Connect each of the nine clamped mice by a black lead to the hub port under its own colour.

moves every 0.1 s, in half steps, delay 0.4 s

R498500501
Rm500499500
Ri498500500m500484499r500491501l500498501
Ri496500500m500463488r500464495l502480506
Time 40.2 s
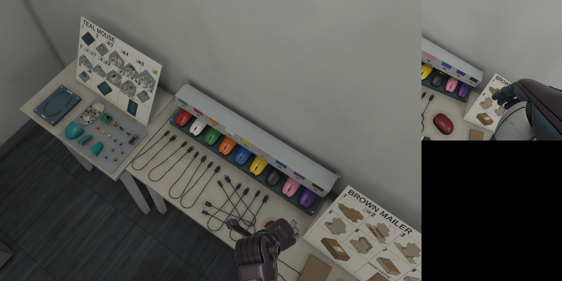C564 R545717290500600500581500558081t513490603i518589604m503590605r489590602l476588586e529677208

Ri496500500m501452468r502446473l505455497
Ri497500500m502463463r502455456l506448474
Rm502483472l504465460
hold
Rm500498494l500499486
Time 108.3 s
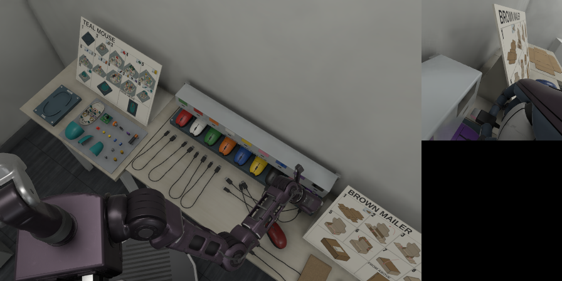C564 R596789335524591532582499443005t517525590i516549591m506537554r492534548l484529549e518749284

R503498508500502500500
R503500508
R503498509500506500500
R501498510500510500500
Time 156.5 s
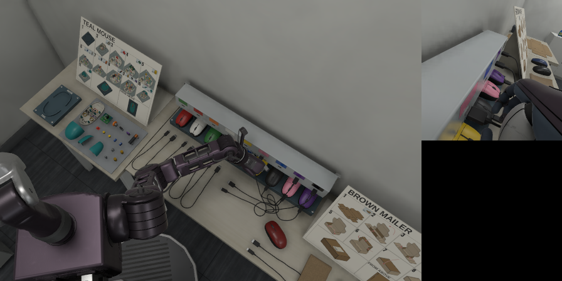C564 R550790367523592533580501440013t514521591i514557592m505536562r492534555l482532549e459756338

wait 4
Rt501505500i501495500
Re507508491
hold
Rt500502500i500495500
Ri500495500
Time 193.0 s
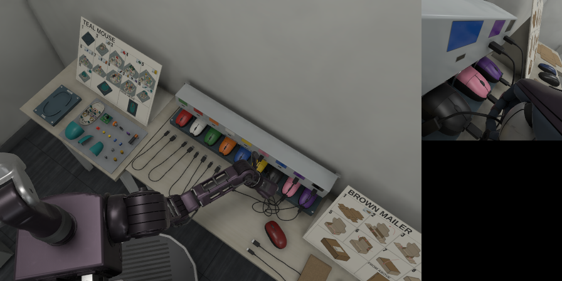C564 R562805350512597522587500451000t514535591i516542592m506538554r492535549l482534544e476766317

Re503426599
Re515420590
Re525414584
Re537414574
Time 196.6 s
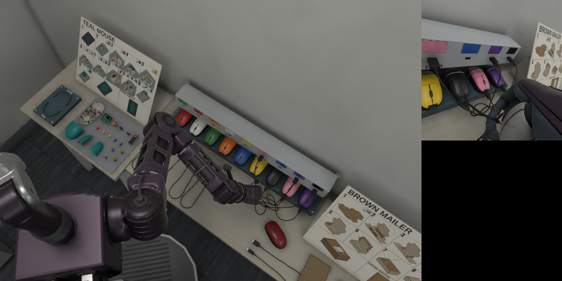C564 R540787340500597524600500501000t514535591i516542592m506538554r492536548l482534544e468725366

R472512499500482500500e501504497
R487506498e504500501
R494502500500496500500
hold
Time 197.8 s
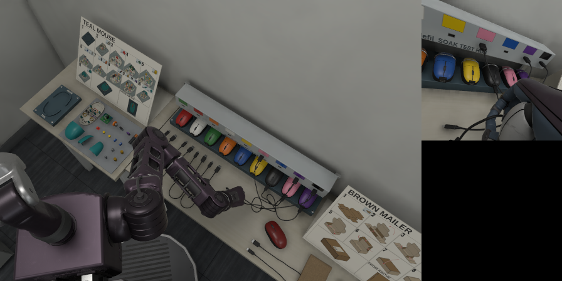C564 R526793339492597523594500534000t514535591i516542592m506538554r492536548l482534544e460735360

hold
hold
hold
hold
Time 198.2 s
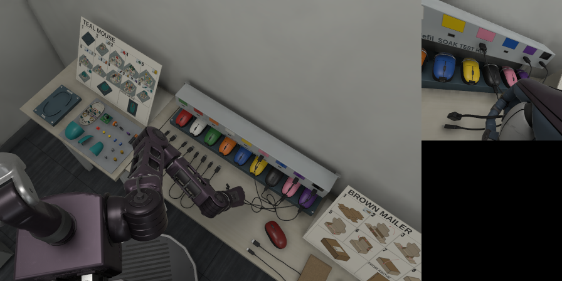C564 R526793339492597523594500534000t514535591i516542592m506538554r492536548l482534544e460735360

hold
hold
hold
hold
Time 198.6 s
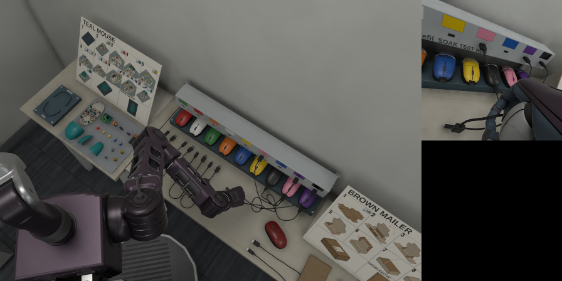C564 R526793339492597523594500534000t514535591i516542592m506538554r492536548l482534544e460735360

hold
hold
hold
hold
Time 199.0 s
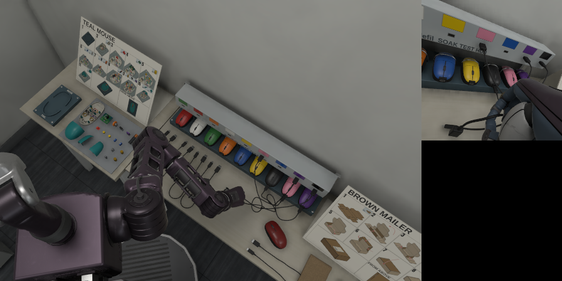C564 R526793339492597523594500534000t514535591i516542592m506538554r492536548l482534544e460735360

hold
hold
hold
R499514496
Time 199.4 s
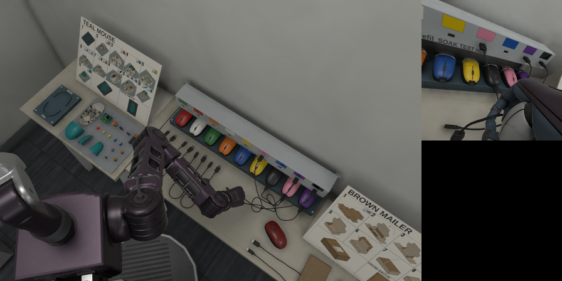C564 R526793339492597523594500534000t514535591i516542592m506538554r492536548l482534544e460735360

R500530494
R499540492
R499540492
R500538487e507522483
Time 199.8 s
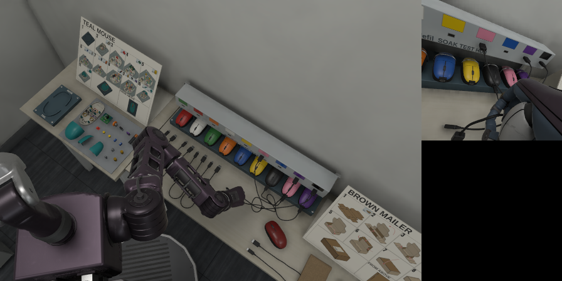C564 R526793339492597523594500534000t514535591i516542592m506538554r492536548l482534544e460735360

R500538481500498500500e510524481
R501534474
R500532470500496500500
R501530468502496499500e502540463
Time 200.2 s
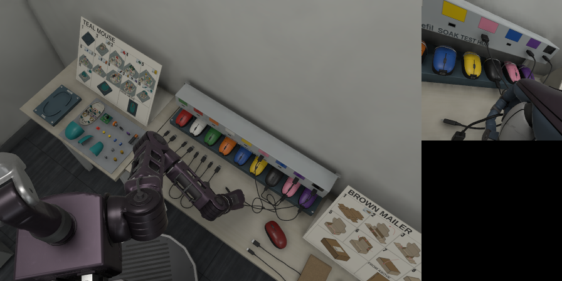C564 R526800338492597523594500534000t514535591i516542592m506538554r492536548l482534544e460738357

R500532464500494500500
R501532466500494500500
R503530467500494500500e503536459
R506530470500494500500e504534458
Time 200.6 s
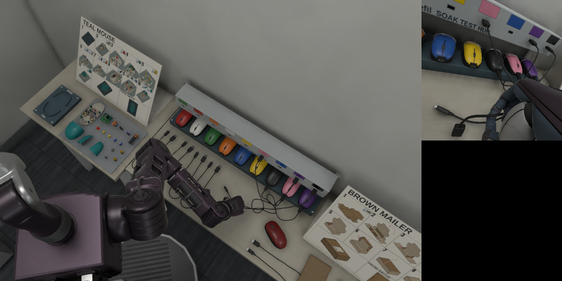C564 R527807334492597523594500535000t514535591i516542592m506538554r492536548l482534544e462743353

R506530470500494500500
R507530472500494500500
R510528473500494500500e510528461
R511526477500494500500e507526459
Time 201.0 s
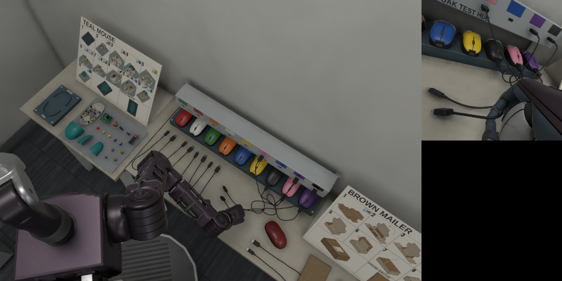C564 R527813328491597523592500539000t514535591i516542592m506538554r492536548l482534544e462751346

R508522480499494498500e501524460
R504514486e499516473
hold
R499500498500500500500
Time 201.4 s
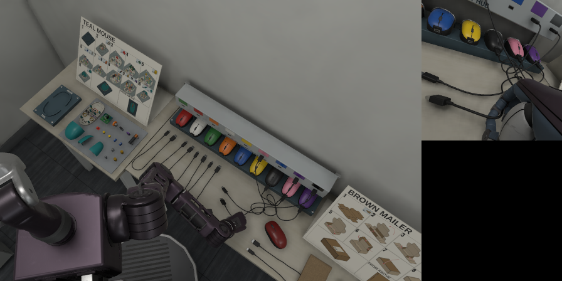C564 R529819322490597522591500542000t514535591i516542592m506538554r492536548l482534544e464756338

hold
hold
R498500501
hold
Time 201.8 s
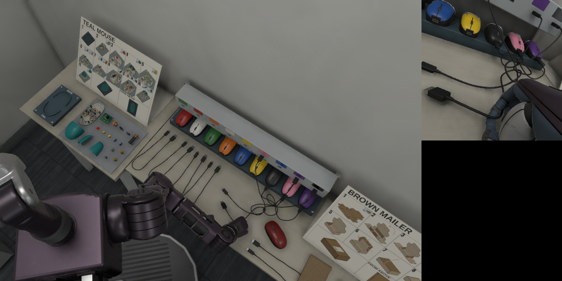C564 R530822319490597522589499545000t514535591i516542592m506538554r492536548l482534544e464760333

hold
hold
hold
R500500500501500497500t501503498i501497498m500500501
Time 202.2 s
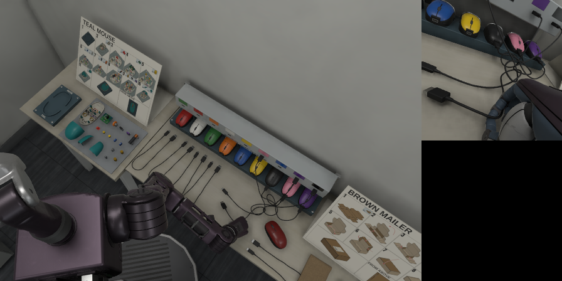C564 R530822319489597522589500545000t514535591i516542592m506538554r492536548l482534544e464760333

R501500502504500494500t500493500i499508500m500500502r500500501l500499503e506496504
R501500502504500492500t500484500i498519500m500499506r500498506e506496504
R503498503505500490500t500482500i498521499m500499507r500499504l500499505
R503500501503500490500t500485500i498515499
R503500501506500492500r500500502l501499502
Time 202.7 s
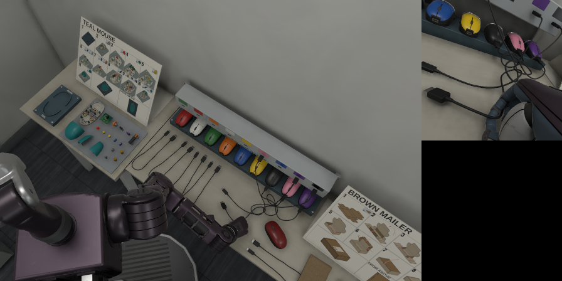C564 R530822319490597522589499545000t514535591i516542592m506538554r492536548l482534544e464760333

R501500502504500492500t500497499i499502500l500500501
R503500501504500492500
R503500501504500492500r500500502l500500501e503500503
R503500501504500492500
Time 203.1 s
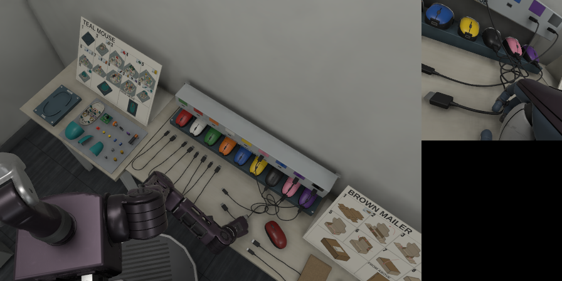C564 R531822320495597525589493545019t514518591i514562591m506536561r492534553l482533549e464759333

R503500503506500492500e506498506
R503500501505500490500
R503500501505500490500
R501500502504500492500
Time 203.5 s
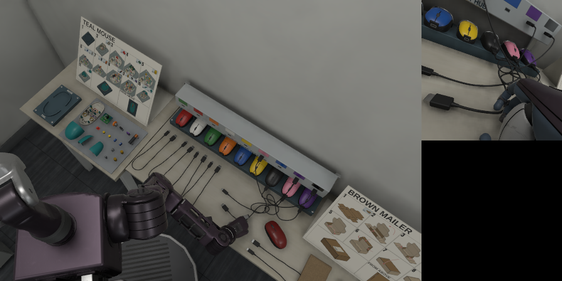C564 R532822320500596527589488545023t514515590i513564591m506537562r492534555l482533550e464760332

R501500502502500495500
hold
hold
hold
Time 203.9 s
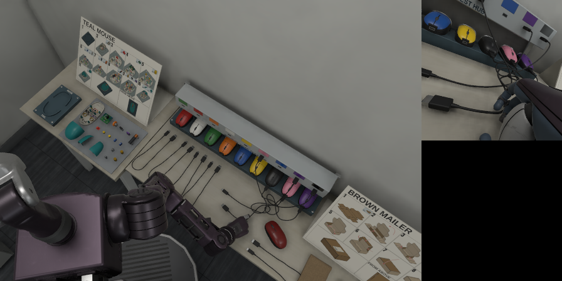C564 R533822321505595530588481544023t514515590i513564591m506537562r492534556l482532550e464760333

R496494501498498507500t500504500i500495500
R492488501495494515500
R490482501492490524500e504500499
R487480505491488529500t500502500i500497500e497508484
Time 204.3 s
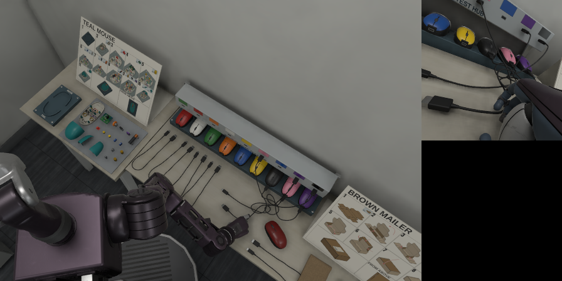C564 R533822321507595531587479544023t514515590i513564591m506537562r492534556l482532550e464760332

R483482517495482527500t500501500i500499500e475520454
R475488532504476522500t500504499i501493498m500500499r500500499l500500499e457532420
R470494542512474515500t500501500i500499500m499500500r499500500e458532405
R467498545515474512500t501506499i501494498m500500499r500500499e470524415
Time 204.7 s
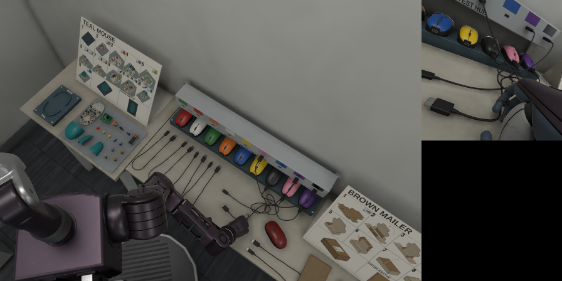C564 R532821321499596529587487547017t514518590i514560591m506537562r492534556l482532550e464760332

R473500539513480508500t500499501i499503501m500500501r500500501e485514440
R483502529509486507500e495510461
R491500516506492504500l500500501
Rt500499500
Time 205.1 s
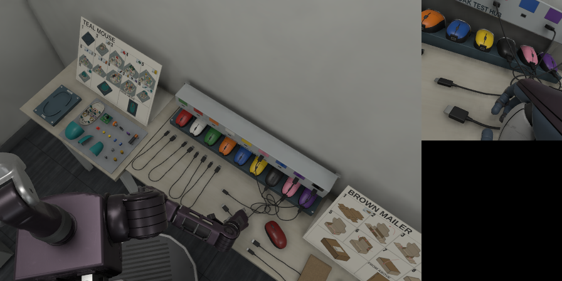C564 R528818326481594527581500559012t514521590i515555590m505537562r492534555l482533550e458764321

Rr500500499
hold
hold
R500500500
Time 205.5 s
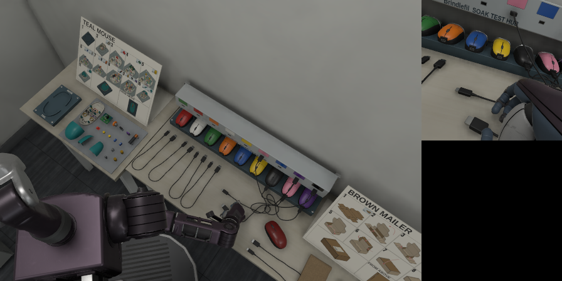C564 R524818332473591530574500567013t514521591i514557591m505536562r492534556l482532550e457767312

R502500499 B501501500
R503500497 B502502500
R505500496 B503503500
R509500495 B504504500
R512498492e512504485 B505506500
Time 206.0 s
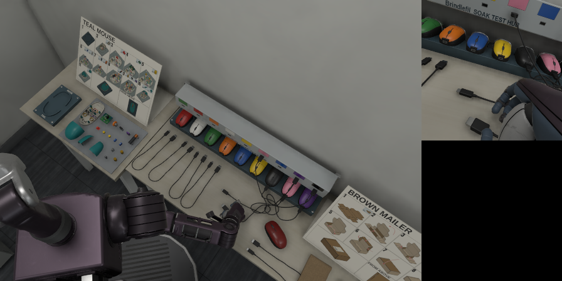C564 R524818332473591531574500567014t514521590i514558591m505536562r492534555l482532550e457767312

R516498490e515504482 B506507500
R515498488e517504481 B506507500
R519500489e520504485 B507508500
R521500486e521504482 B508509499
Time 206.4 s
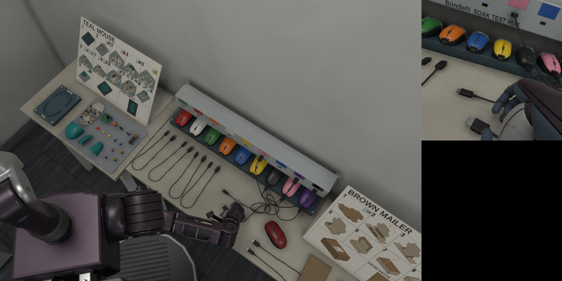C564 R524818332473591531574500567014t514521590i514558591m505536562r492534555l482532550e457767312

R523500486e523504481 B509510499
R524498485e525504481 B509511500
R526500484e528504482 B510512500
R529498481e529504481 B511512500
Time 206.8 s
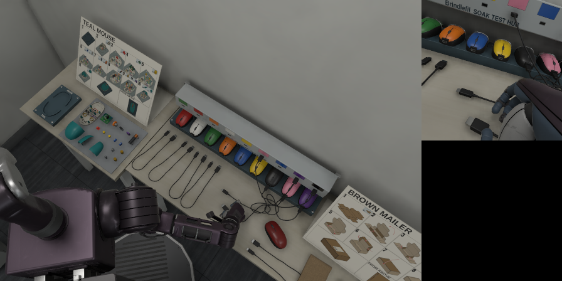C564 R524818332472591531574500567014t514521590i514558591m505537562r492534555l482532550e456768311

R528498482e531502481 B511512500
R530500483e531500481 B511513500
R531500481 B511513500
R531498479 B512513500
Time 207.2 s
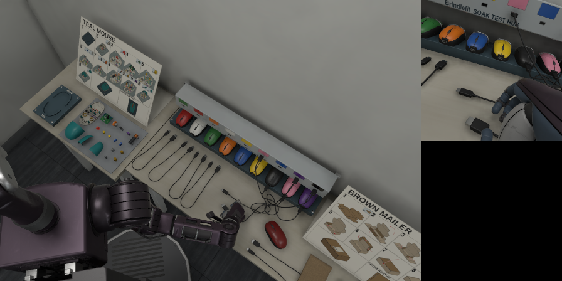C564 R524818332473591531574500567014t514521590i514558591m505537562r492534555l482532550e456768310

R531498481 B512513500
R534500482 B512514499
R531500481 B512514499
R531498479 B511513500
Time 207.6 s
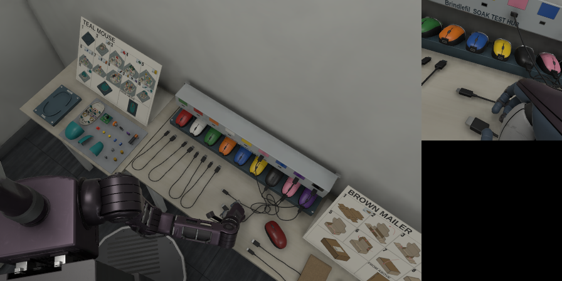C564 R524818332473591531574500567014t514521590i514558591m505537562r492534555l482532550e456769310

R531498479 B511513500
R530500483 B511513500
R530500483 B511512500
R526498484 B511512500
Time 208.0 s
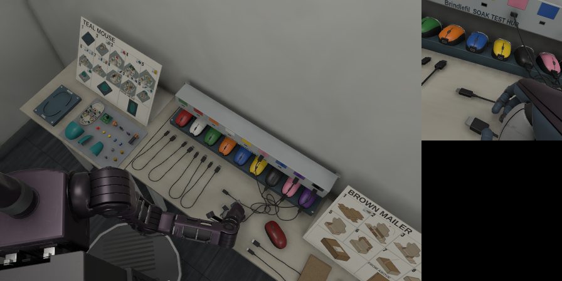C564 R524818332473591531574500567014t514521590i514558591m505537562r492534555l482532550e456768311

R526498484 B510511500
R524498483 B509510499
R523500486 B508509500
R521500486 B508509500
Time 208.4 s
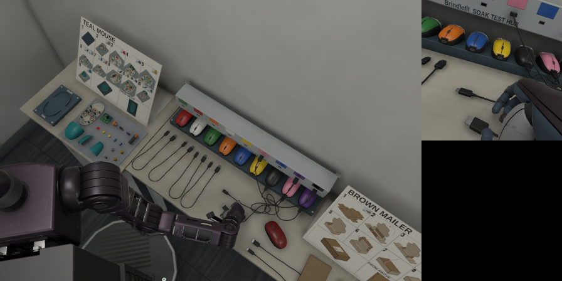C564 R525818332473591531574500567014t514521590i514558591m505537562r492534555l482532550e457767312

R518500490 B507508500
R514498491 B506507500
R514498491 B505506500
R512498492 B505505500
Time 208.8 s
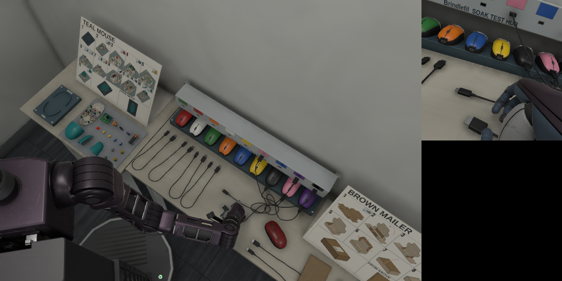C564 R525818331473591531574500567014t514521590i514558591m505537562r492534555l482532550e457766312

R509498495 B504504500
R506500498 B503503500
R502500499
hold
